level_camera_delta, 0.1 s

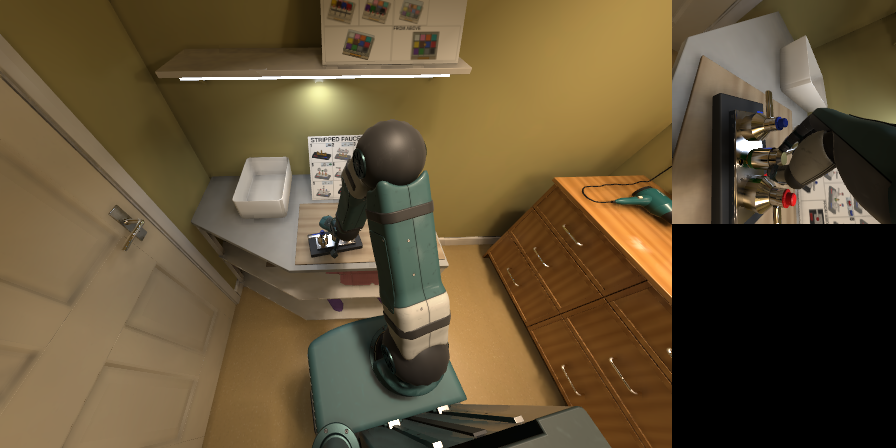R -5 715 530, 28 90 33, -76 0 65, 11, tips 15 28 124, 15 65 126, 7 43 73. Base. Head -12 52. Camera 821, 0 78 62, 100 0 0

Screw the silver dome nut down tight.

R501499501483532521489t501513497i502486496m500500497 B500500500
